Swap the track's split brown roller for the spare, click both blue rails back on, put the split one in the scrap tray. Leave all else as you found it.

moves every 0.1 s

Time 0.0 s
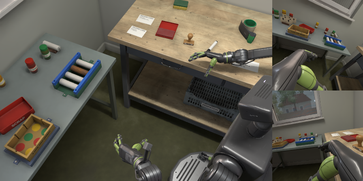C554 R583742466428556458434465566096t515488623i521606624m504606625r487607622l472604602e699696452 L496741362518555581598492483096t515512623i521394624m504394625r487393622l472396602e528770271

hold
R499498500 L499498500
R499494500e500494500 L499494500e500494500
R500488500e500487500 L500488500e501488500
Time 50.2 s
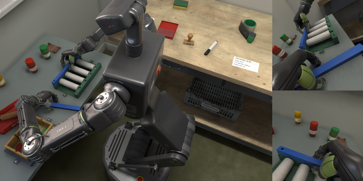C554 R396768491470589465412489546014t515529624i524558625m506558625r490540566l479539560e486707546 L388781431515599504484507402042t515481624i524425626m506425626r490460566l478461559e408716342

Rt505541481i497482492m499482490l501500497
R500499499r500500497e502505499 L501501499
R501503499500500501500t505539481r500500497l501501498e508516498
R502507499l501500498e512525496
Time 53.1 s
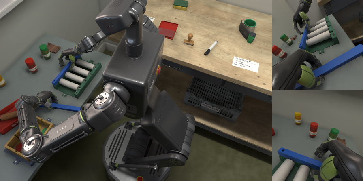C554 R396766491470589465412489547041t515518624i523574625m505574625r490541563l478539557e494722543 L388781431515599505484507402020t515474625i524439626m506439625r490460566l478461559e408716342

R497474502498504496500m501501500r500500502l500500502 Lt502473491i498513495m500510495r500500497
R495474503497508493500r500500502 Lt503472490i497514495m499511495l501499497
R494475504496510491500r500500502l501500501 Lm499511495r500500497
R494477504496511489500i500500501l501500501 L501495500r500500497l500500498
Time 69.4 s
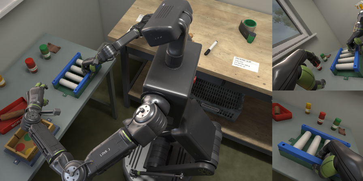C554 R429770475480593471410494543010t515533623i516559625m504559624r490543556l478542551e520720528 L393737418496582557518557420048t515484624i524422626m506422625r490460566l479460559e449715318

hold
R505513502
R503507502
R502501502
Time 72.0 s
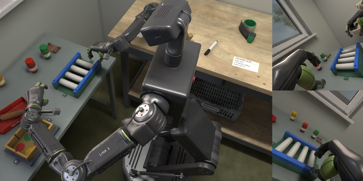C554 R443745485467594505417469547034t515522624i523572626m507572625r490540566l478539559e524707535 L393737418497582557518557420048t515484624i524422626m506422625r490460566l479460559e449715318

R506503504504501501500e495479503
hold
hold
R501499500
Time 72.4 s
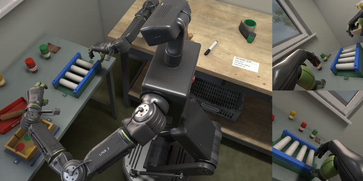C554 R444746486467594507418468547034t515522624i523572626m507572625r490540566l478539559e523702535 L393737418497582557518557420048t515484624i524422626m506422625r490460566l479460559e449715318

hold
hold
hold
hold
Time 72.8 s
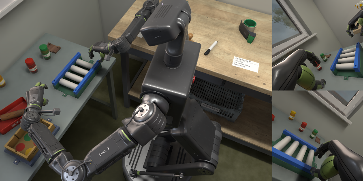C554 R444745486467594507418468547034t515522624i523572626m507572625r490540566l478539559e523702535 L393737418497582557518557420048t515484624i524422626m506422625r490460566l479460559e449715318

hold
hold
hold
hold
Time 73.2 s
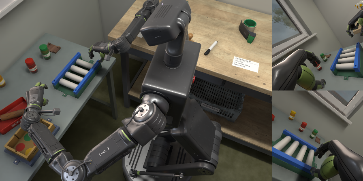C554 R444745486467594507418468547034t515522624i523572626m507572625r490540566l478539559e523702535 L393737418497582557518557420048t515484624i524422626m506422625r490460566l479460559e449715318

done
